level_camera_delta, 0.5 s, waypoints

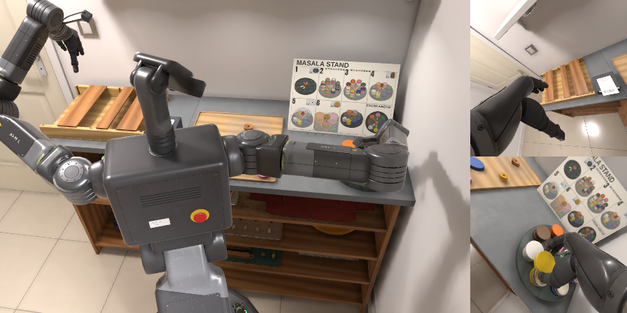R 409 958 1032, 1 100 -5, -18 5 98, 45, tips 15 17 124, 24 77 125, 5 76 125, -10 42 56, -22 41 51. L -537 587 1167, 0 100 1, 18 1 -98, 96, tips 15 12 123, 21 -106 124, 4 -106 125, -13 -107 122, -28 -104 102. Base. Camera 1053, -3 66 75, 100 5 0

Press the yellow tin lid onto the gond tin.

R527509482500501499485t504542485i497478494m500478493r500500500l501499501 L500500500 B500500500
